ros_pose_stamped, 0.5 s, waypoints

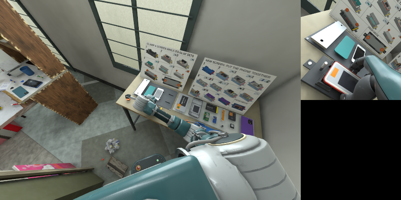R 477 -127 41, 0 0 -100, 72 -70 0, 53, tips 15 11 124, 24 79 125, 6 79 125, -10 42 56, -22 42 51. Base. Head -18 57. Camera 119 -25 691, 51 -17 -84, -32 -95 0
pose: {position: {x: 0.4774, y: -0.1266, z: 0.0408}, orientation: {x: 0.921, y: 0.390, z: -0.002, w: 0.000}}
gripper: {position: 0.0535}
thumb: {thumb_x: 0.0152, thumb_y: 0.0106, thumb_z: 0.1244}
index: {index_x: 0.0238, index_y: 0.0792, index_z: 0.1252}
middle: {middle_x: 0.0060, middle_y: 0.0790, middle_z: 0.1251}
ring: {ring_x: -0.0104, ring_y: 0.0421, ring_z: 0.0559}
little: {little_x: -0.0220, little_y: 0.0422, little_z: 0.0508}
base: {forward: 0.0000, left: 0.0000, turn_left: 0.000}
head: {pan: -0.321, tilt: 1.000}

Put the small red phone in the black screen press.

pose: {position: {x: 0.4768, y: -0.1269, z: 0.0281}, orientation: {x: 0.921, y: 0.390, z: -0.002, w: 0.000}}
gripper: {position: 0.0386}
thumb: {thumb_x: 0.0161, thumb_y: 0.0292, thumb_z: 0.1223}
index: {index_x: 0.0234, index_y: 0.0701, index_z: 0.1242}
middle: {middle_x: 0.0064, middle_y: 0.0699, middle_z: 0.1232}
ring: {ring_x: -0.0101, ring_y: 0.0420, ring_z: 0.0561}
little: {little_x: -0.0216, little_y: 0.0422, little_z: 0.0506}
